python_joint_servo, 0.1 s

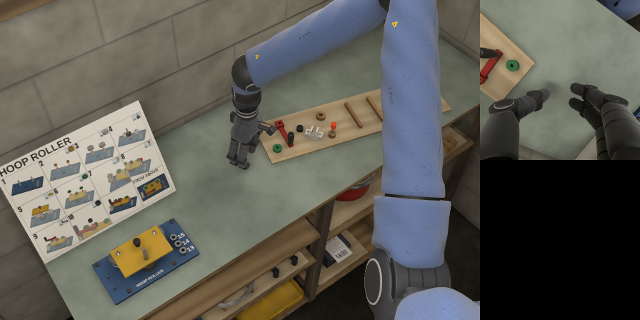R joints 10 128 -52 114 -40 20 43, 351 -816 100, 0 0 -100, 51 86 1, 35, tips 0 -29 177, 15 28 178, -15 28 178. Torso joints 561. Base. Camera 376 228 1407, 0 -62 -79, -100 2 -2
arm.servo_j([0.166, 2.231, -0.904, 1.993, -0.703, 0.346, 0.753])
arm.gripper.move(0.035)
arm.move_thumb(0.000, -0.029, 0.177)
arm.move_index(0.015, 0.028, 0.178)
arm.move_middle(-0.015, 0.028, 0.178)
torso.move(0.561)
base.move(0.000, 0.000, 0.000)

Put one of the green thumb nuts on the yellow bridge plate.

arm.servo_j([0.184, 2.253, -1.037, 1.946, -0.631, 0.372, 0.584])
arm.move_middle(-0.015, 0.028, 0.179)
